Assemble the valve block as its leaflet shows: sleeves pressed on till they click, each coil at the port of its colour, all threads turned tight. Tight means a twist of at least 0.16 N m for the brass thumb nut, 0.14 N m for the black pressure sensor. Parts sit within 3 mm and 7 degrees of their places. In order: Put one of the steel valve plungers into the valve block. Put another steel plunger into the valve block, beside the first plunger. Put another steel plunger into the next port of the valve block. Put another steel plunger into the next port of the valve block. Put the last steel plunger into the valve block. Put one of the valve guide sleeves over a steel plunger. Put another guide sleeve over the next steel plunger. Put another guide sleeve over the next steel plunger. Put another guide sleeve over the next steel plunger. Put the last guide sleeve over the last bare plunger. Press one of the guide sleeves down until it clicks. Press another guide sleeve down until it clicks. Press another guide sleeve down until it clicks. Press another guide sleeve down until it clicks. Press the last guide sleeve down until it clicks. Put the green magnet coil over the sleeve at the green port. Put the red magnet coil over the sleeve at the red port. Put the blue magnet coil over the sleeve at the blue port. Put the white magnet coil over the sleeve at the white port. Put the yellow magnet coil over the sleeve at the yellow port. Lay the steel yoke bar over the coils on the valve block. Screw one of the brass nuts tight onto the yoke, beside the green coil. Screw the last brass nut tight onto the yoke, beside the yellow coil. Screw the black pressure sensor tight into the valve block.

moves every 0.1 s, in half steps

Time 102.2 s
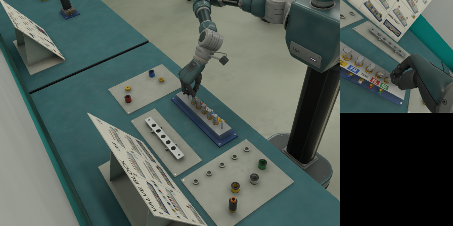C546 R500713476500600501416500445000t515540624i524548625m506548624r490541559l478541553e519655573

R506484498
R512480484i499499499
R522482470t501507498
R526494462
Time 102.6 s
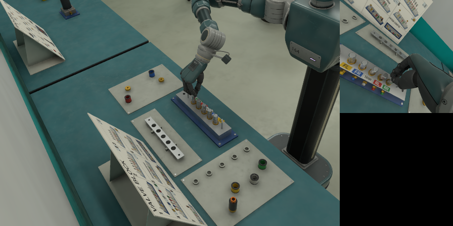C546 R503710473500600500416500445000t515541624i523549625m506549625r490542557l478541553e517655570

R524506466
R516512478
R508514492
R504518500t500504499i500499499m500499499
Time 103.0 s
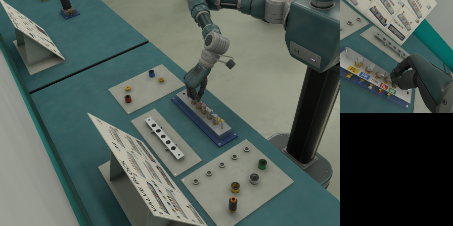C546 R505712469500600500416500445000t515541624i524550625m506549625r490542557l478541553e514656565

R504522500r500500501
R502528500t501505498i499498499r500499502l501499501
R500534500t501506498i499497499m499497499r500500501e500504502
R500534502
